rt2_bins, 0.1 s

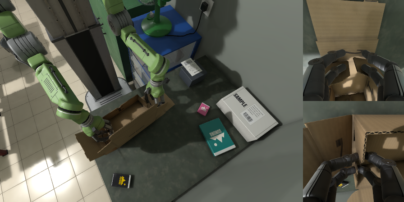R 487 -105 45, 35 19 -92, -17 98 14, 0, tips 17 6 137, 18 18 144, -18 11 146, -18 -1 140. L 453 184 50, 18 -18 -97, 98 13 16, 34, tips 18 25 146, 18 -25 146, -18 -24 147, -18 26 147. Base. Camera 726 -10 799, -35 23 -91, 51 86 2

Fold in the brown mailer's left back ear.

0 128 128 128 128 128 128 255 128 128 128 128 128 128 128 128 128 128 128 128 129 117 128 131 120 128 187 128 128 128 128 128 128 128 128 128 128 127 128 128 128 128
